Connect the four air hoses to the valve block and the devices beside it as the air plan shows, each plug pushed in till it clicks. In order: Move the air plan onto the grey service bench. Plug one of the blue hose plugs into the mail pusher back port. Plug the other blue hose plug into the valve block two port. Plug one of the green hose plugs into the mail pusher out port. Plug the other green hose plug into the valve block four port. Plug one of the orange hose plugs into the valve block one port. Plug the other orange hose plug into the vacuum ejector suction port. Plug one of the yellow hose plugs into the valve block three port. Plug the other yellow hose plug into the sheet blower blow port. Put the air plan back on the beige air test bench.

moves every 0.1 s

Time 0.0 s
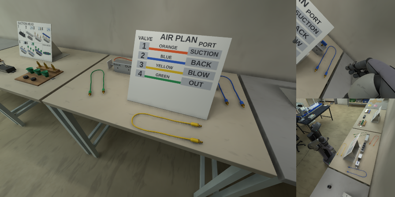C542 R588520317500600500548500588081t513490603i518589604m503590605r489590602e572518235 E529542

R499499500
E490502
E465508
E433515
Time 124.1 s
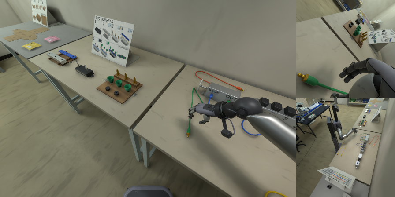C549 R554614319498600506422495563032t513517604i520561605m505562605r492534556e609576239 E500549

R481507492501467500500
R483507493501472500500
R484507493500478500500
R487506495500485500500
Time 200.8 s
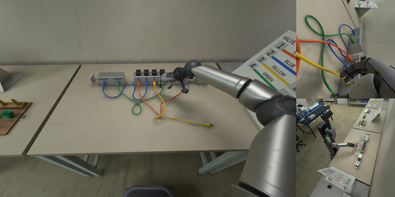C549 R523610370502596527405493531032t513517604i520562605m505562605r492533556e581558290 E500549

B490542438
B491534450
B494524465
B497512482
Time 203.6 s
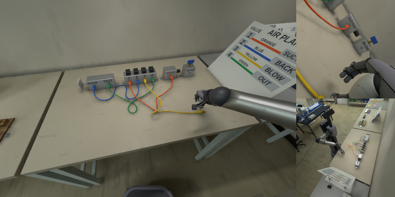C549 R567617344515599506498495600032t513517604i520562605m505562605r492533556e600548260 E500549

R507504495
R502501498500502500500
hold
hold
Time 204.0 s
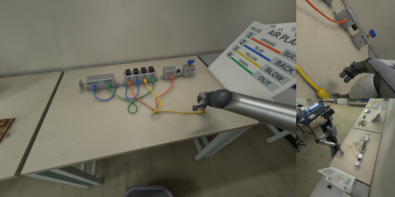C549 R569618343515599505502495600032t513517604i520562605m505562605r492533556e601549259 E500549

hold
R497508496
R494516492
R493523490
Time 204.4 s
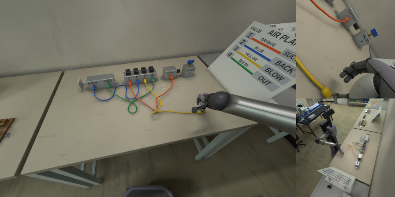C549 R568621342515599505503495600032t513517604i520562605m505562605r492533556e601549259 E500549

R494525491
R496522495
R497518497500499500500
R498511499
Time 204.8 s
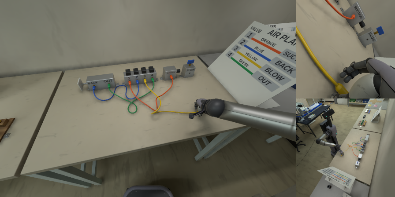C549 R567628340515599505502495600032t513517604i520562605m505562605r492533556e601552261 E500549

hold
hold
hold
Rt500503500i500496500m500496500
R500501500t500504500i500495500
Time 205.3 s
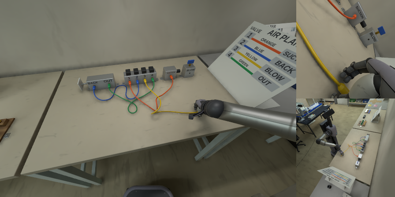C549 R567629340515599505502495600029t512518604i520560605m505560605r492533556e601552261 E500549

Rm500495500
Rt500504500i500495500m500495500
Rt500504500i500495500m500495500
Rt500504500m500495500
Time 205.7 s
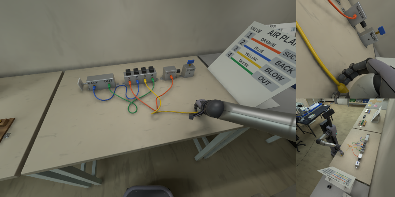C549 R567629340515599505502495600021t512521604i520554605m505554605r492533556e601552261 E500549

Rt501505500i500495500m500495500
Rt501505500i500495500m500495500
Rt501505500i500495500m500495500
Rt501505500i500495500m500495500
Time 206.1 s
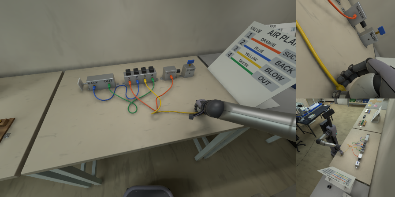C549 R567629340515599505502495600013t512524605i520548605m505549606r492533556e601552261 E500549

Rt501501500i500495500m500500499
Ri500495500m500501500
Rt501504499i500499500m500498499
Rt501509498i499499499m500495499r500500499
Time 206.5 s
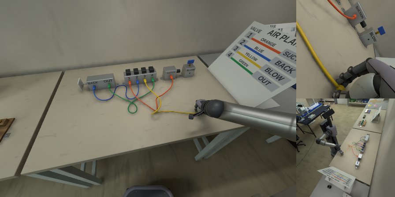C549 R567629340515599505502495600011t512524605i520545606m505549606r492533556e601552261 E500549

Rt502513497i499497498m500493498r500500497
Rt502514496m500493497
hold
Rm499493497r500500498
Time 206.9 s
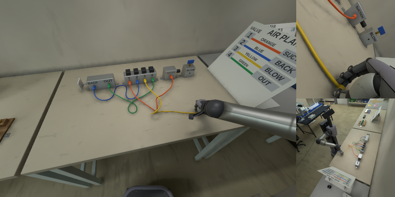C549 R567629340515599505502495600008t513526604i520544605m506549606r492533553e601552261 E500549

Rr500500498
R499501500r500500498
hold
Rr500500498
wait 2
Rr500501498
hold
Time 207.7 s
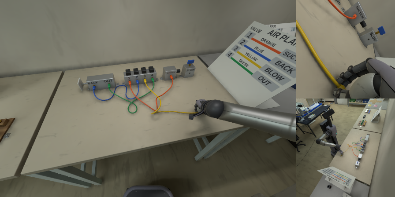C549 R567629340515599505502495600008t512527604i520544605m505549606r492533549e601552261 E500549

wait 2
R499500500r500501499
R499492500
R499482500
R499467500t501510498r499501500e503494487
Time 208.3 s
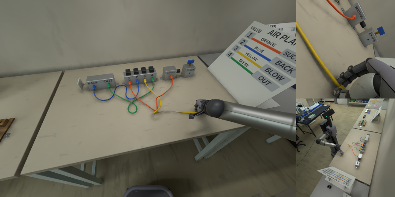C549 R567628340515599505502495600008t513527604i520545605m505549606r492535547e601552260 E500549

R499457499t500506498i499499499m500495498e503492485
R499454499t500505499i499499500r500500501e503492484
R499459499t500506499r500499502
R499472500
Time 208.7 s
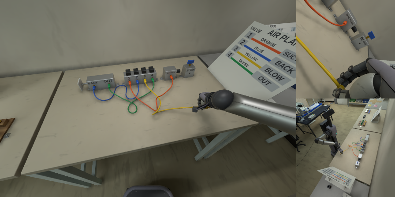C549 R567614340515599505502495600009t513526605i520545605m506549606r491536548e602549256 E500549

R499484500r500499502
hold
hold
hold
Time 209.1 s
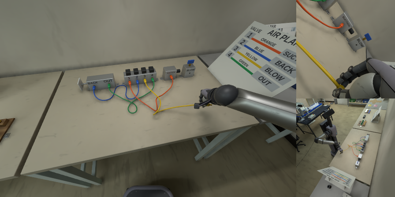C549 R567610340515599505502495600009t513526605i519545605m506549606r491535550e602548255 E500549

hold
hold
hold
R499500500
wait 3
B500498502
B500491507
B499481515
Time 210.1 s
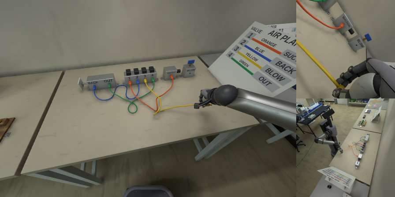C549 R567610340515599505502495600009t513526605i519545605m506549606r491535550e603548255 E500549

B499471524
B499462533
R501500500 B499453540
R500500501 B499445546
